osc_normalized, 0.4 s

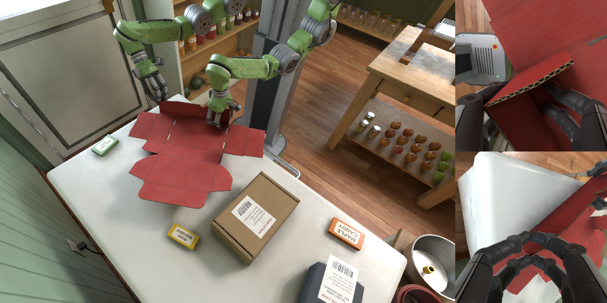R 563 -175 954, 11 60 -79, -6 80 60, 0, tips 19 -7 146, 18 6 146, -18 7 146, -18 -6 146. L 472 66 909, -5 0 -100, 100 1 -5, 37, tips 18 26 147, 18 -27 147, -18 -26 147, -18 26 147. Base. Camera 1011 468 1623, -49 -32 -81, -61 79 5

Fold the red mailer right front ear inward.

[0.484, 0.142, 0.059, -0.186, -0.310, 0.214, 0.53, 0.000, -0.100, 0.011, 0.000, 0.116, 0.011, 0.000, 0.124, 0.011, 0.000, -0.122, 0.012, 0.002, -0.001, -0.001, 0.000, 0.000, 0.000, 0.47, 0.001, 0.000, -0.008, 0.000, 0.000, 0.000, 0.000, 0.000, 0.000, 0.000, 0.000, 0.000, 0.000, 0.000, 0.000]
